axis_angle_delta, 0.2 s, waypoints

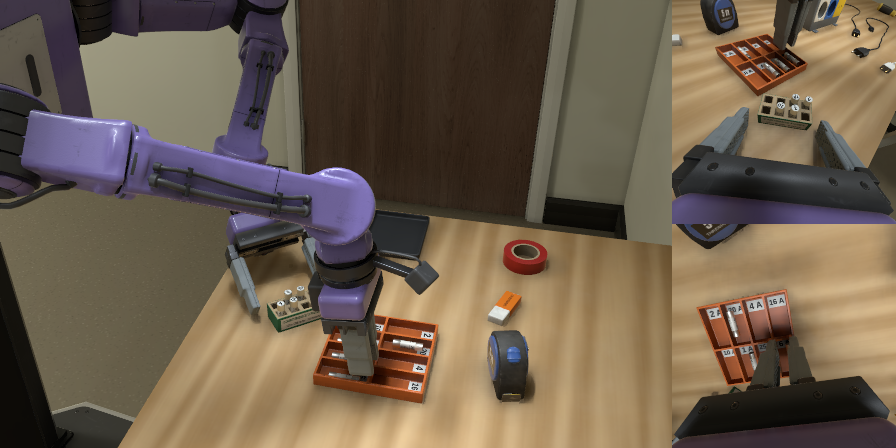R 639 -43 843, 14 2 -99, 13 -99 0, 17. L 492 62 821, 63 -56 -54, -66 -75 0, 94. Camera 877 -688 1486, -32 77 -55, 93 38 -1

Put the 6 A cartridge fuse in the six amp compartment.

right position: -1.8 -0.2 3.2; gripper: 4.8
left position: -0.3 0.2 0.6; rotation: 0.98 -0.10 0.16 0.1
